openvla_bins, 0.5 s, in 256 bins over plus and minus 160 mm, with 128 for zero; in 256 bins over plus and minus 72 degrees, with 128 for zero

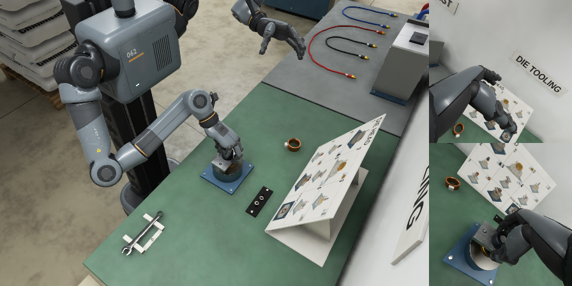R 45 35 1039, 2 68 73, 82 41 -40, 45, tips 17 14 124, 26 75 124, 6 77 125, -14 43 57. L 203 -279 914, 1 90 -43, -100 3 5, 96, tips 17 13 122, 29 -106 123, 6 -107 125, -18 -107 121. Base. Camera 918, -3 -65 -76

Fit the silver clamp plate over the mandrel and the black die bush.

128 132 134 126 130 129 81 128 128 128 128 128 128 128 128 128 128 128 128 128 128 128 128 128 128 255 128 128 128 128 128 128 128 128 128 128 128 128 128 128 128
